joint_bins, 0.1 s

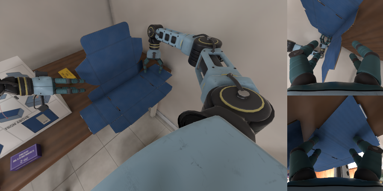R joints 76 55 -83 53 -81 97 -50, 492 -430 803, -24 23 -94, -67 -74 -1, 81, tips 18 -47 131, 19 50 130, -19 46 131, -19 -47 131. L joints 60 32 -52 90 -80 68 79, 514 -8 942, 1 -82 -58, 83 33 -45, 79, tips 19 48 131, 19 -48 131, -19 -48 131, -19 47 131. Torso joints 604. Base. Head -39 55. Camera 105 -42 1293, 44 -36 -82, -63 -78 0

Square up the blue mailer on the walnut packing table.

128 128 128 128 128 128 128 176 128 128 128 128 128 128 128 128 128 128 128 128 138 119 116 124 122 140 157 183 128 128 128 128 128 128 128 128 128 128 128 128 128 128 128 128 128 128
